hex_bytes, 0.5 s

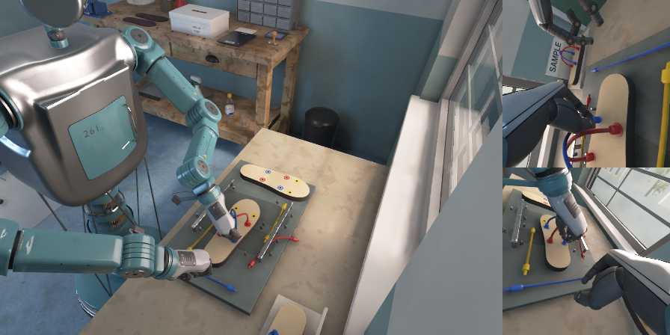R -115 721 424, -5 99 15, 95 0 31, 9, tips 15 30 124, 16 64 125, 6 43 74. L -26 751 568, 36 91 20, -47 -1 88, 0, tips 13 -39 125, 16 -55 127, 7 -44 69. Base. Camera 817, 2 65 76, 100 -3 0

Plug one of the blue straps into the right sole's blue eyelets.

800800800800800800E808008008008008008008008008007E57E37AA800800800FFF800800800800800800800800800800800800
